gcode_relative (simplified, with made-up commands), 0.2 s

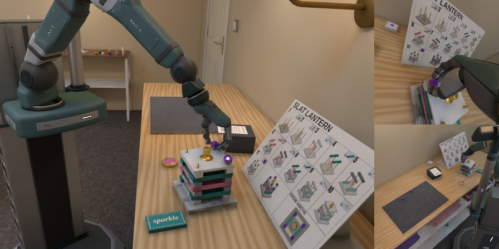R 563 320 152, -12 7 -99, 93 36 -8, 25, tips 14 28 124, 24 69 125, 3 68 125. Base. Camera 1082 -292 545, -67 63 -39, 67 74 5

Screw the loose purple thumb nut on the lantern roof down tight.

G91 G1 X-0.6 Y-0.1 Z-0.2 A-6.0 B-2.3 C10.7 S36.9
M100 (thumb) 0.5 -2.9 -0.1
M100 (index) -1.6 -0.5 -0.1
M100 (middle) 0.5 2.5 -0.1
